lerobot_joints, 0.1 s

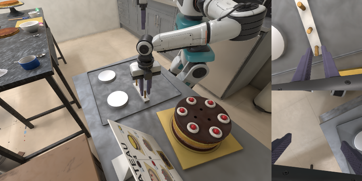R joints 95 16 -79 105 -82 100 -90, 372 -15 218, 0 0 -100, 0 100 0, 128. L joints 46 94 -61 102 -90 75 -61, 343 524 63, 0 -1 -100, -94 -34 0, 24. Torso joints 355. Base. Camera 332 985 545, 9 -70 -71, -100 -8 -5
{"right_j1.pos": 95.0, "right_j2.pos": 16.4, "right_j3.pos": -79.3, "right_j4.pos": 105.0, "right_j5.pos": -82.1, "right_j6.pos": 100.4, "right_j7.pos": -90.2, "right_grip.pos": 100, "left_j1.pos": 46.3, "left_j2.pos": 94.0, "left_j3.pos": -61.1, "left_j4.pos": 102.1, "left_j5.pos": -89.7, "left_j6.pos": 74.8, "left_j7.pos": -61.4, "left_grip.pos": 19, "t1.pos": 355.1, "forward.pos": 0.0, "left.pos": 0.0, "turn_left.pos": 0.0}

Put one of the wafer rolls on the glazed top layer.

{"right_j1.pos": 95.0, "right_j2.pos": 16.4, "right_j3.pos": -79.3, "right_j4.pos": 105.0, "right_j5.pos": -82.1, "right_j6.pos": 100.4, "right_j7.pos": -90.2, "right_grip.pos": 100, "left_j1.pos": 46.3, "left_j2.pos": 94.0, "left_j3.pos": -61.1, "left_j4.pos": 102.3, "left_j5.pos": -89.9, "left_j6.pos": 74.9, "left_j7.pos": -61.2, "left_grip.pos": 11, "t1.pos": 355.0, "forward.pos": -0.1, "left.pos": 0.0, "turn_left.pos": 0.0}
